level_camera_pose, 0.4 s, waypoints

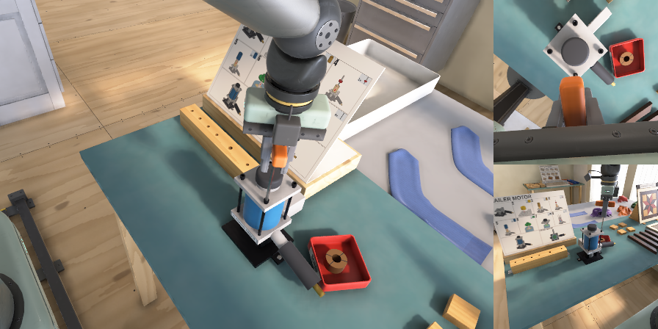R 79 380 383, 0 100 0, 100 0 -4, 19. Camera 1474, 7 71 70, 100 -9 0
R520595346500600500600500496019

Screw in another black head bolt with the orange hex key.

R520595346500600500557500418000
